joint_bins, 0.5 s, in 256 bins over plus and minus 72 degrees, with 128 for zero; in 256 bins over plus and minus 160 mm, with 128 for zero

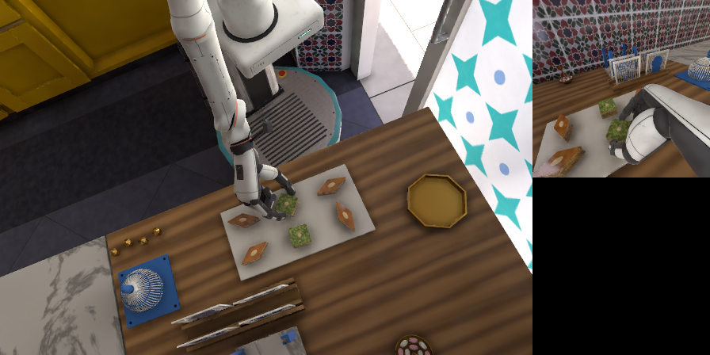R joints 41 36 135 -16 -51 74, 548 -237 46, 54 36 -76, 56 -83 0, 30, tips 21 32 176, 22 103 178, 9 62 102, -14 57 91, -30 56 83. Torso joints 575. Base. Camera 831 -281 1011, -37 4 -93, 55 81 -18

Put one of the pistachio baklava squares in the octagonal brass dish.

128 120 131 123 134 130 26 128 128 128 128 127 128 128 129 124 127 129 124 128 129 126 128 128 128 128
